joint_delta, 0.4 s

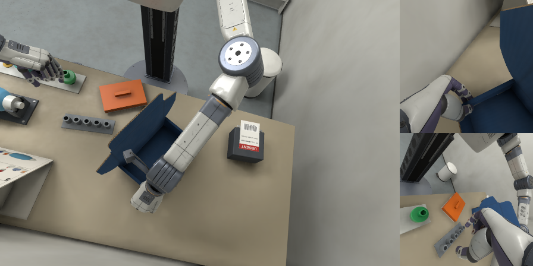R joints 61 58 -57 108 109 -76 -82, 472 -183 976, 28 15 -95, -50 87 -1, 32, tips 15 14 124, 15 79 125, 6 44 75, -10 40 66, -22 39 59. L joints 92 21 -122 51 116 -45 4, 707 173 863, -27 1 -96, -90 35 26, 5, tips 15 -35 125, 24 -54 126, 6 -56 125, -10 -43 56, -22 -42 51. Torso joints 694. Camera 745 222 1612, -34 10 -93, -20 96 18

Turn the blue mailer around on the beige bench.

R499500500499500500499501t500499500i500500500m500500500r500500500l501500500 L507520494530417511690495t505472488i497513495m499511495r500500500l501501501
